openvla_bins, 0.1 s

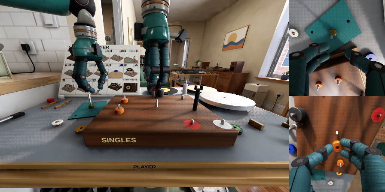R 22 -33 259, -1 95 32, 28 31 -91, 11, tips 0 -15 145, 12 14 146, -12 12 147. L -176 -34 341, 0 95 32, 41 -29 86, 27, tips 0 23 145, 12 -22 147, -12 -22 147. Base. Head 0 19. Camera 177, 0 -95 -32

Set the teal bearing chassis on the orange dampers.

128 128 128 128 128 128 0 128 128 128 128 128 128 128 128 128 124 127 129 128 105 120 55 128 128 128 128 128 128 128 128 128 128 128 128 128 128
